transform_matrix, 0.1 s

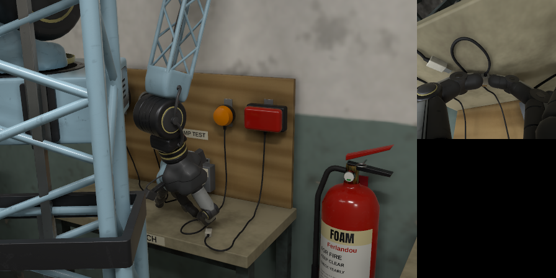R 476 -216 11, 28 -26 -93, 79 61 7, 7, tips 0 -18 157, 30 120 161, 0 13 160, -30 119 162. Camera -628 -245 501, 96 0 -27, 0 -100 -2
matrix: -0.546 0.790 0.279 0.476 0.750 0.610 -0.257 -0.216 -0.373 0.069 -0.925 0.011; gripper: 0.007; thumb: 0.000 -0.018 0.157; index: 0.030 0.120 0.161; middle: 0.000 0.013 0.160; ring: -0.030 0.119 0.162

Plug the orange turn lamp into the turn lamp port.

matrix: -0.546 0.790 0.279 0.475 0.750 0.610 -0.257 -0.215 -0.373 0.069 -0.925 0.022; gripper: 0.000; thumb: 0.000 -0.015 0.156; index: 0.030 0.117 0.163; middle: 0.000 0.008 0.158; ring: -0.030 0.120 0.161
